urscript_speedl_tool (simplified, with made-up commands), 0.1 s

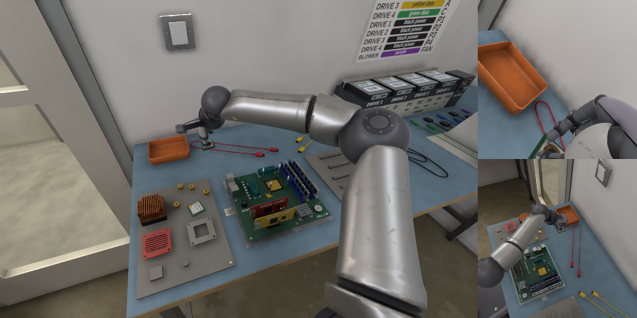R -105 388 504, -7 100 0, -37 -3 93, 7, tips 12 26 105, 13 54 106, 6 38 53, -9 36 47. Base. Head -30 42. Camera 475, 0 67 74, 100 0 0

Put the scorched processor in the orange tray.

speedl(in_tool([0.157, 0.173, 0.030, -0.03, -0.09, 0.09]), a=5)
rq_move(255)
set_thumb([0.000, 0.000, 0.000])
set_index([0.000, 0.000, 0.000])
set_middle([0.000, 0.000, 0.000])
set_ring([0.000, 0.000, 0.000])
set_base([0.000, 0.000, 0.00])
set_head([0.00, 0.00])
